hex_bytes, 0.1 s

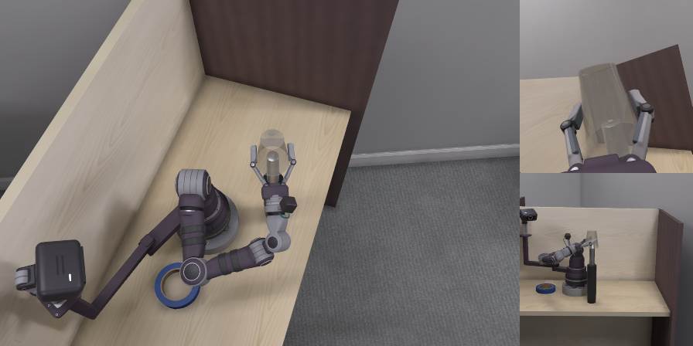R 0 785 463, -5 -37 93, 100 0 5, 64. Camera 1127, -3 89 46, 100 3 0

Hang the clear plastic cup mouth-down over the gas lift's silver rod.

7757FF7CB80080080050D
